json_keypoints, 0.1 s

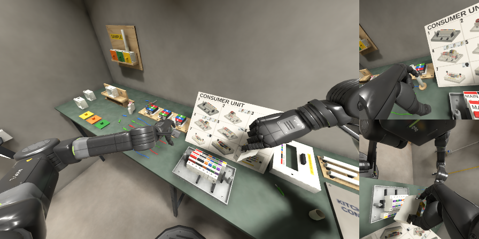R 354 -169 273, 37 20 -91, -47 88 0, 25, tips 14 20 124, 15 75 126, 6 45 63, -10 43 56, -22 42 51. L 476 115 140, 30 -27 -91, -95 -9 -29, 55, tips 15 1 124, 15 -94 125, 7 -43 74, -10 -41 66, -21 -40 59. Base. Head 10 39. Camera 86 14 574, 75 13 -65, 17 -99 0
{"right": {"points": [309.2, -193.5, 381.6, 364.1, -189.0, 272.7, 343.0, -149.8, 272.7], "thumb": [14.3, 20.3, 124.3], "index": [14.8, 74.9, 125.7], "middle": [6.5, 45.0, 62.8], "ring": [-10.3, 42.7, 55.6], "little": [-22.1, 41.9, 50.9]}, "left": {"points": [439.5, 147.2, 249.2, 440.3, 111.5, 128.7, 511.4, 118.3, 150.3], "thumb": [14.7, 0.9, 124.1], "index": [15.3, -94.3, 125.3], "middle": [6.6, -43.3, 74.0], "ring": [-9.9, -40.7, 65.5], "little": [-21.1, -39.6, 59.3]}, "base": [0.0, 0.0, 0.000], "head": [0.169, 0.680]}

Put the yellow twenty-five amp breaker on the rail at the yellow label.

{"right": {"points": [312.6, -191.2, 344.9, 360.7, -170.1, 236.0, 341.9, -147.6, 236.0], "thumb": [15.2, 36.3, 121.3], "index": [16.5, 58.9, 122.8], "middle": [6.5, 45.0, 62.7], "ring": [-10.6, 42.2, 55.8], "little": [-21.7, 42.0, 51.1]}, "left": {"points": [455.6, 211.6, 244.0, 458.7, 172.0, 124.8, 529.0, 188.5, 144.7], "thumb": [14.7, 1.1, 124.2], "index": [15.2, -94.8, 125.3], "middle": [6.6, -43.5, 73.2], "ring": [-9.9, -39.7, 66.5], "little": [-21.1, -38.6, 59.3]}, "base": [0.1, -0.1, 0.000], "head": [0.167, 0.680]}
